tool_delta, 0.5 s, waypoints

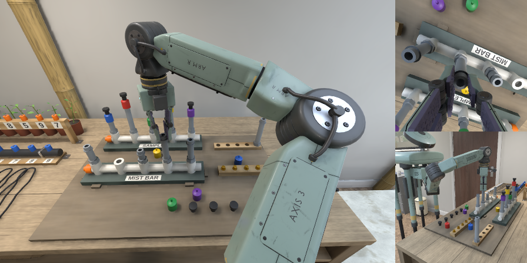R -106 289 399, 0 100 0, -91 0 -41, 18. Base. Head 0 35. Camera 488, 0 58 82, 100 0 0

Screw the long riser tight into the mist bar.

R500500500500500630491 B500500500 E501499
